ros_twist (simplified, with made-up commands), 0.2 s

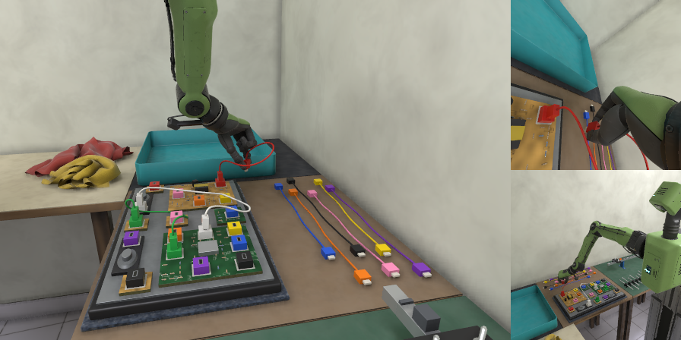R 338 -631 107, -8 -38 -92, 86 -50 13, 7, tips 15 31 125, 15 62 126, 7 44 70, -10 40 62. Base. Camera -470 -544 359, 94 -13 -32, -14 -99 -1

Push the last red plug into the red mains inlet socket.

twist: {linear: {x: -0.011, y: 0.149, z: 0.018}, angular: {x: -0.19, y: 0.13, z: 0.17}}
gripper: {position: 0.000}
thumb: {thumb_x: 0.002, thumb_y: 0.007, thumb_z: -0.001}
index: {index_x: 0.000, index_y: -0.007, index_z: -0.001}
middle: {middle_x: 0.000, middle_y: 0.000, middle_z: -0.010}
ring: {ring_x: 0.000, ring_y: 0.005, ring_z: -0.009}
cmd_vel: {linear: {x: 0.000, y: 0.000}, angular: {z: 0.00}}
